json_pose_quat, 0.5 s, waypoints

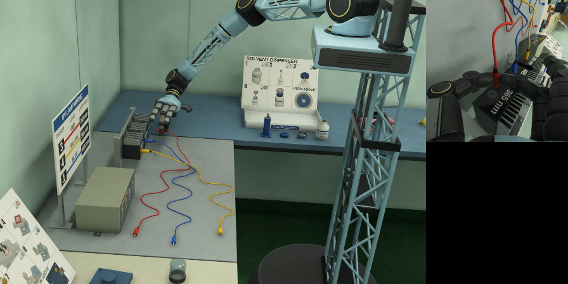R 748 -70 102, 5 82 -57, -6 57 82, 6, tips 0 -17 158, 30 90 178, 0 12 160, -30 90 178. Camera 289 1747 898, 12 -91 -41, -99 -15 6
{"arm": {"position": [0.748, -0.070, 0.102], "rotation": [0.036, -0.013, 0.886, 0.461], "gripper": 0.006, "thumb": [0.000, -0.017, 0.158], "index": [0.030, 0.090, 0.178], "middle": [0.000, 0.012, 0.160], "ring": [-0.030, 0.090, 0.178]}}

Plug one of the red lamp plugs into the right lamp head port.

{"arm": {"position": [0.768, -0.070, 0.096], "rotation": [0.023, 0.032, 0.873, 0.486], "gripper": 0.000, "thumb": [0.000, -0.010, 0.155], "index": [0.030, 0.094, 0.176], "middle": [0.000, -0.004, 0.150], "ring": [-0.030, 0.094, 0.176]}}
